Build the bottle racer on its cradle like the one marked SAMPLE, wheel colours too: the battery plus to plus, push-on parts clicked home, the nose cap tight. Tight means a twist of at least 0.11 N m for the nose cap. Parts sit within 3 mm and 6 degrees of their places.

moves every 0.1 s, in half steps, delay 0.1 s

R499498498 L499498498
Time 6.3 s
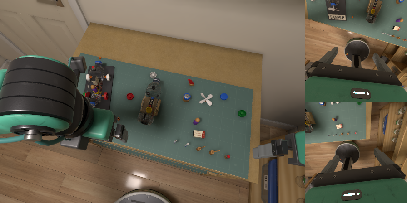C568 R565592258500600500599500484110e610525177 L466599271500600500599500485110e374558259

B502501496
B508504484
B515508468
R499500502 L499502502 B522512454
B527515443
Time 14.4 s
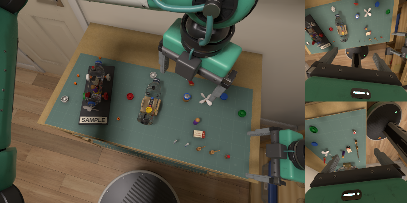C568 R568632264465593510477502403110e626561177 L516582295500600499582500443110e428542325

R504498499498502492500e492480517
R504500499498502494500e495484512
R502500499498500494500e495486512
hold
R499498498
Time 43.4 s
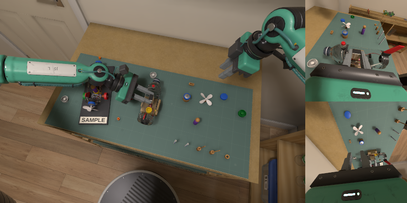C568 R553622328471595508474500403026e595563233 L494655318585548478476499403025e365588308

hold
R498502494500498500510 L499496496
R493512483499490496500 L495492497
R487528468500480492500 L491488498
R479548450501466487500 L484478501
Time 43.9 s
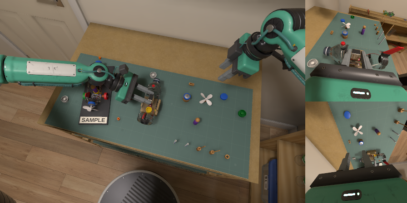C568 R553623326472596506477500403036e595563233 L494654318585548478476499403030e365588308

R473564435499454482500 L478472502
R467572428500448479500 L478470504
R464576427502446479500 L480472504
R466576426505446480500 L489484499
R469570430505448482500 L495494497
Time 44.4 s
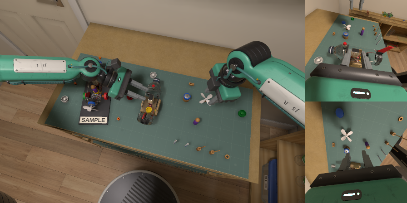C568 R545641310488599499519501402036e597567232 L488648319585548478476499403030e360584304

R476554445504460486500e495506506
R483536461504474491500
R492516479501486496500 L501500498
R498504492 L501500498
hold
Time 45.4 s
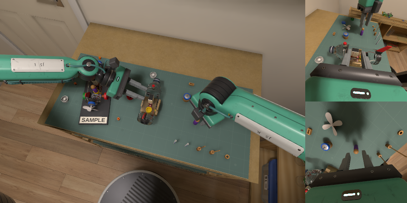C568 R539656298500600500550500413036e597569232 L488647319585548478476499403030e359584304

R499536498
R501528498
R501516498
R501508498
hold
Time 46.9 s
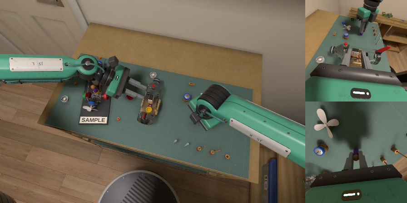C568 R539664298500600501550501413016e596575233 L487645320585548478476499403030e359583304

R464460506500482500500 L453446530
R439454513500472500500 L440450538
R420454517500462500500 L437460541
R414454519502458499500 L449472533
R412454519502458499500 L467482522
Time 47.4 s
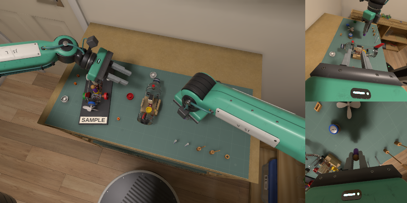C568 R524654302500600500570501428016e589570238 L473633330585548478476499403030e351578296

R411454517500458500500e434480540 L486490510
R411458517501458502500
R411468517501458502500
R416482518501460502500 L501498496
R435496513500468500500
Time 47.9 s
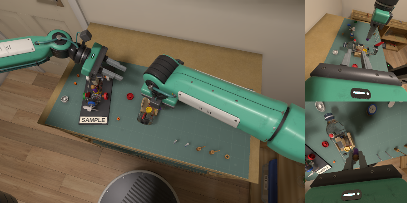C568 R500643307499600500592501461016e572566249 L470632332585548478476499403030e349577294

R456504506500478500500
R480504502
hold
hold
hold
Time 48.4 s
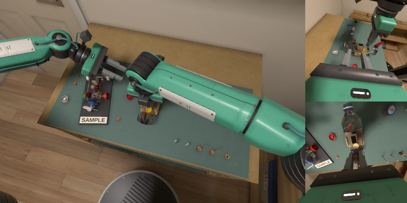C568 R492644309499600500597501474016e563568253 L470632332585548478476499403030e349577294

hold
hold
L499498498
L500498500
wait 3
R499502498
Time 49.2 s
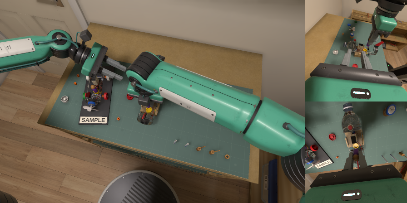C568 R492644309499600500596501474016e563568253 L470632332585548478476499403030e349577294

R499506498
R501512496
R501516496502498501500
R501518496
R501520498
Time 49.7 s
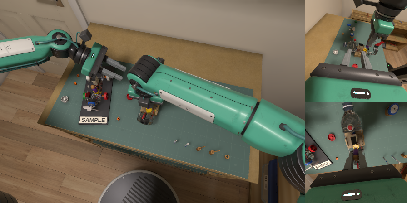C568 R492648309498600501597502474016e563570253 L469632332585548478476499403030e349577294

R499520498
R499518498501500502500
R501518496
R501516496
R501512498
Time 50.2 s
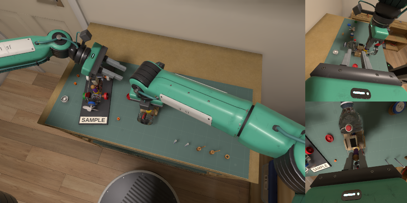C568 R492653309497600501597503475016e563574253 L469632332585548478476499403030e349577294

R499510498
R499508498 L499498496
R499504498
R501502498
R501502496
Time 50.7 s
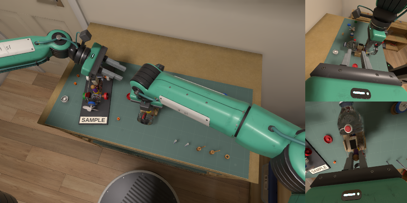C568 R491656309497600501597503475016e563575253 L469632332585548478476499403030e349577294

hold
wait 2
R501500498
hold
R499504498
R499504498
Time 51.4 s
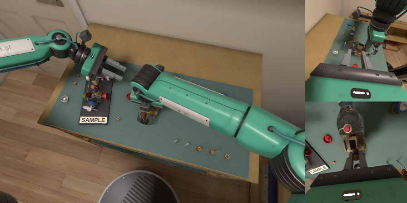C568 R492657309497600501597503475016e563576253 L469632332585548478476499403030e349577294

R499504496
R501502496
hold
R501498498500500500512
hold
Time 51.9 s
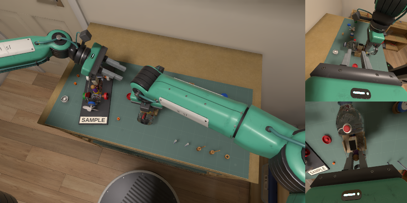C568 R491658309498600501597503475016e563577253 L469632332585548478476499403030e349577294

hold
hold
R501496498
R501490498
R499482498
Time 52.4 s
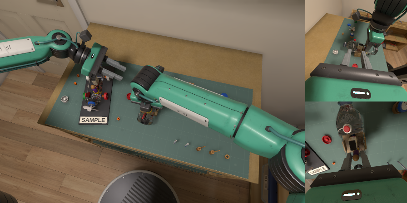C568 R492658309498600501597503475028e563577253 L469632332585548478476499403030e349577294

R499472496
R501464496
R503458495502500499500
R505450490506502498500
R513440480512504497500
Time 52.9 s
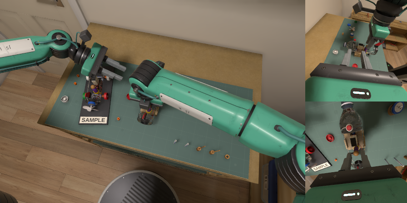C568 R491652309498600501597503474028e564572253 L469632332585548478476499403030e349577294

R522430467521506494496
R532436451530510489500
R539452441538512487500
R542484436541514484500
R543514433543514481500
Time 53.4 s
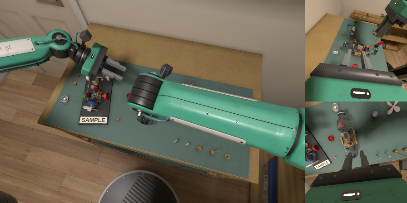C568 R497636301505598520595502469024e574555246 L469632332585548478476499403030e349577294

R543532433543514481500
R546538435542516480500
R544540435540516480500
R539538439538514481500
R530528452531510485500
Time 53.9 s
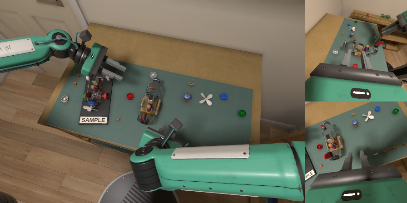C568 R510643282528577557590500456024e573551246 L469632332585548478476499403030e349577294

R522516467520508490500
R512508484508504493500
R504502493503502497500
hold
hold
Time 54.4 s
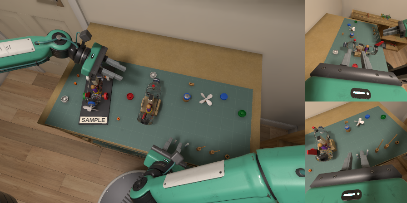C568 R515647275538564567587500451024e566556250 L469632332585548478476499403030e349577294

R502508501
R504518505
R507530508498500501500
R508536512
R508532512
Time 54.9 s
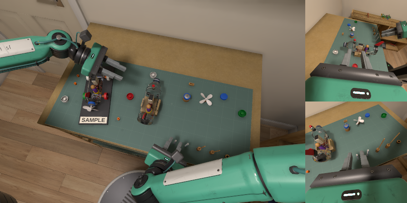C568 R516651276538564567587500450024e566559250 L469632332585548478476499403030e349577294

R506524507
R505514503
R502508499
hold
hold
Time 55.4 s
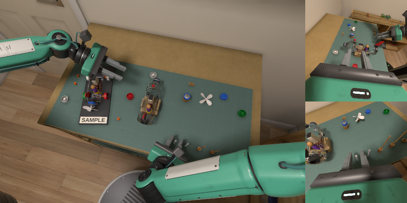C568 R517658279538564567587500450024e566563251 L469632332585548478476499403030e349577294

R501498498500500500495
hold
hold
R499498498500500500495
hold
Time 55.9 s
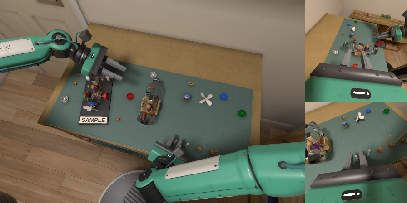C568 R517658279538564567587500450019e566563251 L469632332585548478476499403030e349577294

R501498498500500500495
hold
R501498498500500500497
hold
R499500498500500500497
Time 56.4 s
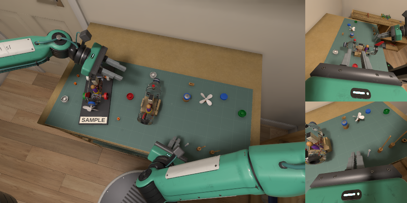C568 R517658279538564566587500450005e566562251 L469632332585548478476499403030e349577294

hold
hold
R501490496500500500504
R501480496
R501466498
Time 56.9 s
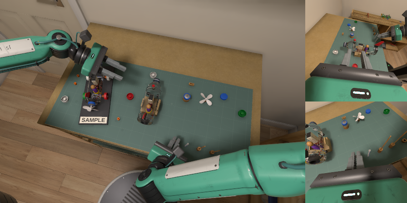C568 R517657279538564566587500450005e566562251 L469632332585548478476499403030e349577294

R501456498500502500500
R500454500497504503500
R499460502493508506500
R500474506482518511500
R499486511474526518500
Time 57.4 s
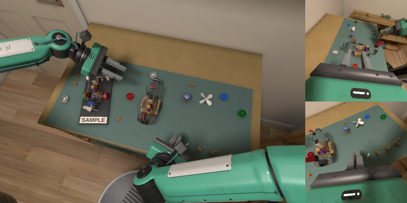C568 R517647279539567563585500448005e570554248 L469632332585548478476499403030e349577294

R498494513472532525500
R498500515470534527500
R498504515471532529500
R496504514473532531500
R496504514476534534500
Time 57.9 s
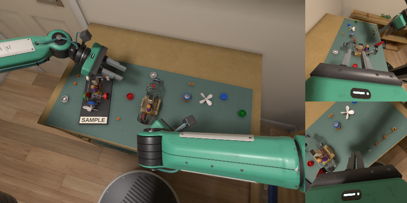C568 R517646284535589531567500425005e579557244 L469632332585548478476499403030e349577294

R498502513477534536500
R498502513479532535500
R498504515483532536500
R498504515486534537500
R496502514486534539500
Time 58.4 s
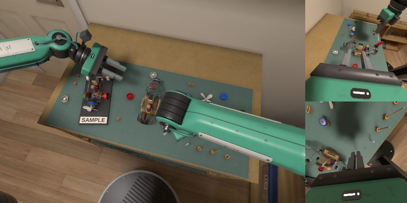C568 R516647288508600504540500408005e588569239 L469632332585548478476499403030e349577294

R496502514489532541500
R498504515493532542500
R498504513495534541500
R496504514498534542500
R496510516500534542500
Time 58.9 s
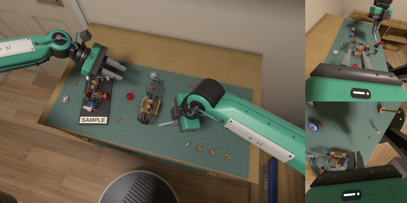C568 R515648293470595498509500400005e598583230 L469632332585548478476499403030e349577294

R498522515501534541500
R497550511504530536500
R498572509506524529500
R497568505506518521500
R499550502504512513500
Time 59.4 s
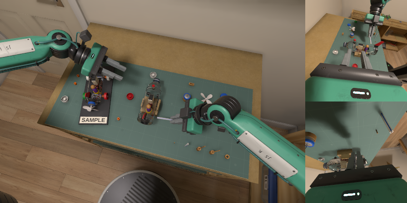C568 R514659297440579512480500402005e604604218 L469632332585548478476499403030e349577294

R498524501502506506500
R499506498501502502500
hold
hold
R499496498
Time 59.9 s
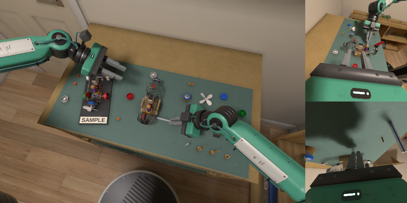C568 R514666298436575517474500403005e604610214 L469632332585548478476499403030e349577294

R496496499
R492494500499498498500
R490494501499498496500
R489496499
R491498498
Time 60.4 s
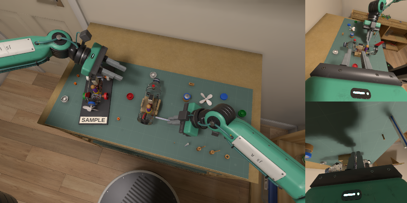C568 R512666298437576516475500403005e603609216 L469632332585548478476499403030e349577294

R494498500
R496498499e496494507
R494498500
R494498500
R496498499
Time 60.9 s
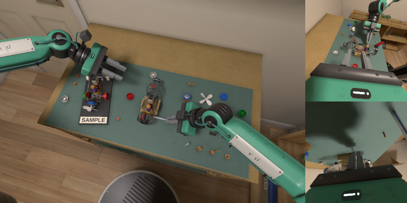C568 R510666299437576516475500403005e602608218 L469632332585548478476499403030e349577294

R498498499
hold
hold
hold
hold
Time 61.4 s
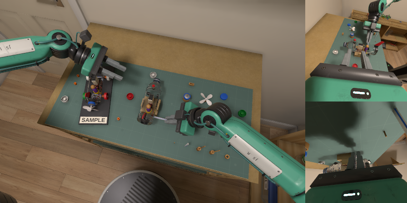C568 R510666299437576516475500403005e602608218 L469632332585548478476499403030e349577294

hold
hold
hold
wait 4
R497498497
R495498497
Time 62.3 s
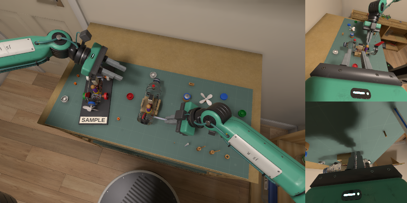C568 R510666299437576516475500403005e602608218 L469632332585548478476499403030e349577294

R494498500
R492498500
R489498499
R489498499
R489498499500502500500
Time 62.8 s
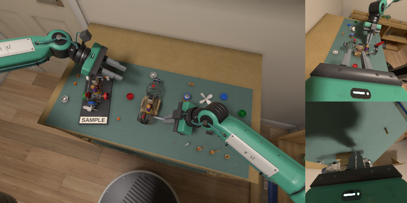C568 R507666300437576516475500403005e601609220 L469632332585548478476499403030e349577294

R490498501
R490498501
R490498501
R489498499
R489498499
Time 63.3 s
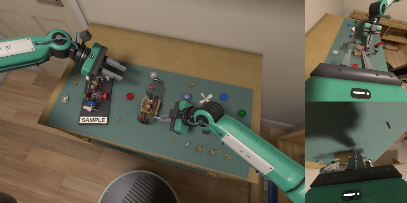C568 R504665300437576517474500403005e599609221 L469632332585548478476499403030e349577294

R489498499
R490498501
R490498501
R489498499
R489498499
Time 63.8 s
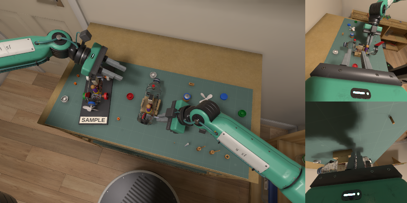C568 R502666301437576517474500403005e597609223 L469632332585548478476499403030e349577294

R491498498
R494498500
R496498499
hold
hold
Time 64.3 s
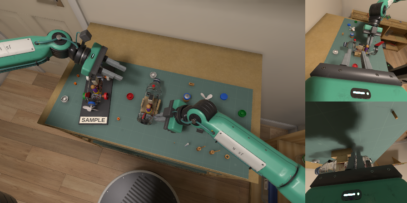C568 R499666302437576517474500403005e596609224 L469632332585548478476499403030e349577294

hold
R499498496502502499510
R499498496502502499507
hold
hold
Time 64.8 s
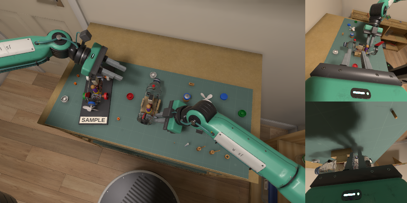C568 R499666301438576518473501404012e596609224 L469632332585548478476499403030e349577294

R502498499 L498498501501500502496
R507496496 L491504511501502502500
R514494492 L478510523502504501500
R528490488499500496500 L462516540503508503500
R537484483496500487512 L450522556502510508500
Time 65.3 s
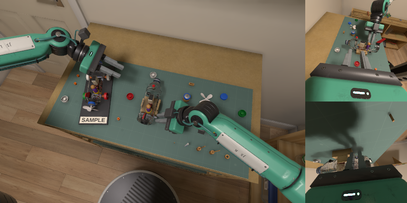C568 R501665301438576518473501404012e597609223 L466634336584549477474500404026e349577294

R540476474491498469500 L446524564502510508500
R542470465487498456500 L443526562502510508500
R547466459486500446500 L441528563504510507500
R548464457485500442500 L443526562504510507500
R548464457485500440500 L443526562504510507500
